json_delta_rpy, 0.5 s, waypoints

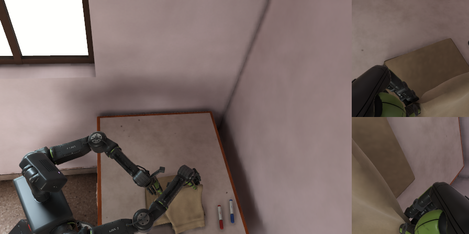R 715 -226 168, 35 -51 -78, 31 85 -42, 1, tips 17 35 125, 21 53 127, 2 49 126, -13 48 121, -28 49 109. L 537 -163 170, 27 -58 -77, -37 -80 48, 0, tips 17 -39 124, 21 -55 127, 6 -54 127, -13 -48 122, -28 -49 110. Base. Camera 48 -704 1673, 43 47 -77, 83 -55 13

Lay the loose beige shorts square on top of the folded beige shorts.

{"right": {"position": {"x": 31.7, "y": 88.0, "z": -80.0}, "rotation": {"roll": 5.6, "pitch": -8.4, "yaw": 2.0}, "grip": 0.00, "thumb": {"thumb_x": 3.3, "thumb_y": 41.9, "thumb_z": -22.1}, "index": {"index_x": -2.8, "index_y": -25.5, "index_z": -12.7}, "middle": {"middle_x": 3.3, "middle_y": -12.0, "middle_z": -7.1}, "ring": {"ring_x": 0.2, "ring_y": 0.2, "ring_z": 0.7}, "little": {"little_x": 0.1, "little_y": 0.7, "little_z": 0.0}}, "left": {"position": {"x": 33.6, "y": 89.6, "z": -78.4}, "rotation": {"roll": 8.5, "pitch": -1.4, "yaw": -0.6}, "thumb": {"thumb_x": 4.0, "thumb_y": -37.5, "thumb_z": -20.2}, "index": {"index_x": -2.5, "index_y": 27.2, "index_z": -13.0}, "middle": {"middle_x": -0.7, "middle_y": 13.4, "middle_z": -7.1}, "ring": {"ring_x": 0.5, "ring_y": 0.6, "ring_z": -0.6}, "little": {"little_x": 0.1, "little_y": -0.8, "little_z": -0.1}}, "base": {"forward": 0.0, "left": 0.1, "turn_left": 0.0}}
